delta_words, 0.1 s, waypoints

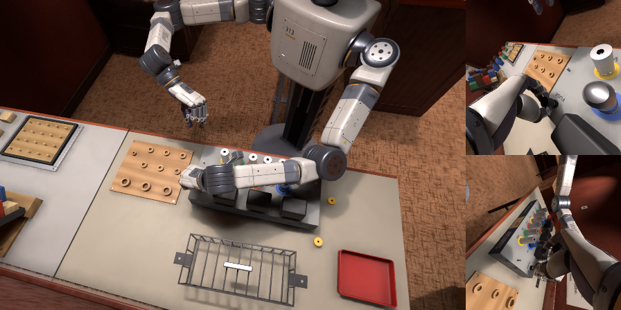R -150 648 469, -4 86 -52, 97 -9 -22, 12, tips 15 27 125, 15 66 125, 7 43 74, -10 41 66, -21 39 59. L -147 751 292, -9 99 -9, 79 2 -61, 16, tips 16 -31 125, 24 -63 125, 7 -61 125, -10 -43 56, -22 -42 51. Base. Camera 854, -4 88 47, 100 4 0

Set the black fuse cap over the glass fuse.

R tipaway 0t500499500i500501501m500500500r500500500l500500500 L down 5 tipaway 0 close 15t502490498i499507498m499502499r500500500l500500500 B500500500
